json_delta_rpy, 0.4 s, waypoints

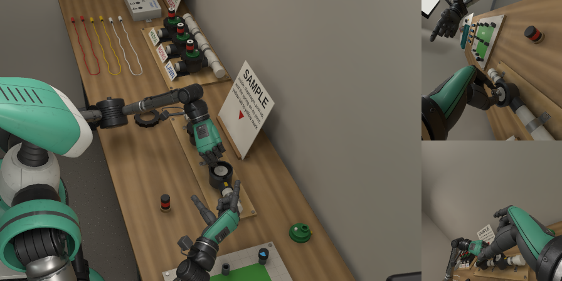R 533 -197 264, 9 99 7, 94 -10 33, 71, tips 15 -12 123, 15 105 124, 6 43 75, -10 40 66, -21 39 60. L 606 45 113, 42 -9 -90, 21 98 0, 7, tips 15 -29 124, 16 -56 125, 7 -45 63, -10 -42 56, -22 -42 51. Base. Camera 230 -1069 1317, 22 69 -69, 96 -28 3

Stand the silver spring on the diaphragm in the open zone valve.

{"right": {"position": {"x": 0.7, "y": 0.3, "z": 0.9}, "rotation": {"roll": 0.0, "pitch": -0.1, "yaw": 0.1}, "thumb": {"thumb_x": -0.2, "thumb_y": 0.3, "thumb_z": 0.1}, "index": {"index_x": 0.7, "index_y": 0.4, "index_z": 0.4}, "middle": {"middle_x": 0.2, "middle_y": 0.6, "middle_z": 0.4}, "ring": {"ring_x": 0.1, "ring_y": 0.1, "ring_z": 0.4}, "little": {"little_x": 0.3, "little_y": 0.0, "little_z": -0.2}}, "left": {"position": {"x": 19.8, "y": -3.7, "z": -2.0}, "rotation": {"roll": -0.5, "pitch": -0.4, "yaw": 0.7}, "grip": 0.00, "thumb": {"thumb_x": 1.2, "thumb_y": -12.3, "thumb_z": -3.0}, "index": {"index_x": 1.7, "index_y": 10.9, "index_z": -3.9}, "middle": {"middle_x": 0.0, "middle_y": -0.1, "middle_z": -0.1}, "ring": {"ring_x": -1.0, "ring_y": -0.9, "ring_z": -0.9}, "little": {"little_x": 0.6, "little_y": 0.8, "little_z": 0.7}}, "base": {"forward": 0.0, "left": 0.3, "turn_left": 0.0}}
